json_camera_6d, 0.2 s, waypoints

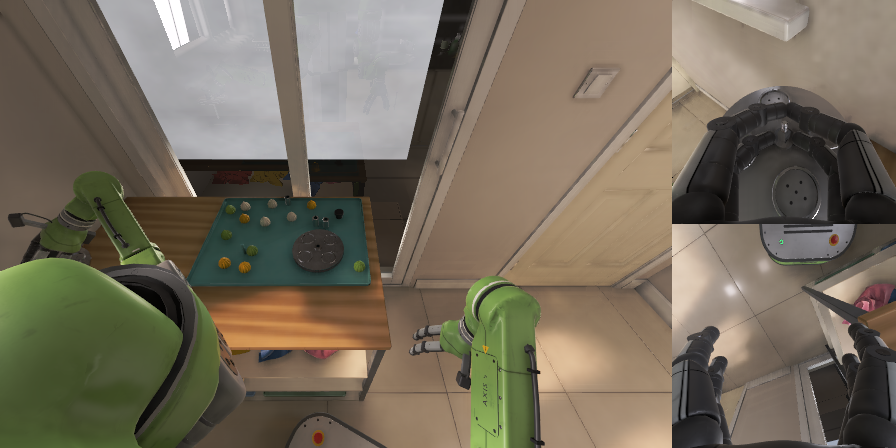R 253 303 562, 0 70 72, -91 -30 29, 126, tips 18 -74 147, 18 74 147, -18 74 147, -18 -74 147. L -716 107 593, -68 73 7, -58 -59 56, 0, tips 18 7 142, 18 -4 141, -18 -16 145, -18 17 145. Base. Head 25 46. Camera 674, 0 -70 -72
{"right": {"position": [0.253, 0.303, 0.562], "rotation": [-0.423, 0.649, -0.632, -0.906, -0.304, 0.294], "gripper": 0.126, "thumb": [0.018, -0.074, 0.147], "index": [0.018, 0.074, 0.147], "middle": [-0.018, 0.074, 0.147], "ring": [-0.018, -0.074, 0.147]}, "left": {"position": [-0.716, 0.107, 0.593], "rotation": [-0.453, -0.342, -0.823, -0.579, -0.589, 0.563], "gripper": 0.000, "thumb": [0.018, 0.007, 0.142], "index": [0.018, -0.004, 0.141], "middle": [-0.018, -0.016, 0.145], "ring": [-0.018, 0.017, 0.145]}, "base": [0.000, 0.000, 0.000], "head": [0.436, 0.799]}

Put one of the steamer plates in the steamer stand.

{"right": {"position": [0.253, 0.303, 0.562], "rotation": [-0.423, 0.649, -0.633, -0.906, -0.305, 0.293], "gripper": 0.126, "thumb": [0.018, -0.074, 0.147], "index": [0.018, 0.074, 0.147], "middle": [-0.018, 0.074, 0.147], "ring": [-0.018, -0.074, 0.147]}, "left": {"position": [-0.715, 0.120, 0.606], "rotation": [-0.462, -0.362, -0.809, -0.537, -0.611, 0.581], "gripper": 0.000, "thumb": [0.018, 0.000, 0.138], "index": [0.018, 0.006, 0.135], "middle": [-0.018, 0.007, 0.134], "ring": [-0.018, -0.007, 0.134]}, "base": [0.000, 0.000, 0.000], "head": [0.434, 0.799]}
